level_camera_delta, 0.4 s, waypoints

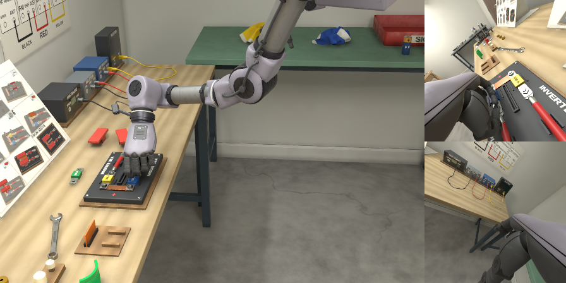R 223 521 1795, 0 100 0, -86 0 50, 96, tips 15 -12 123, 26 105 124, 5 106 125, -16 106 122, -40 102 103. L -217 671 1127, 1 100 0, 9 0 100, 1, tips 15 -34 108, 22 -56 109, 5 -43 71, -11 -40 63, -27 -38 57. Base. Camera 704, -1 46 89, 100 3 0

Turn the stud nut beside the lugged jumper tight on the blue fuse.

R500500500 L496502498500610501499t501493497i499506498m500500498r500499498l500499497 B500500500
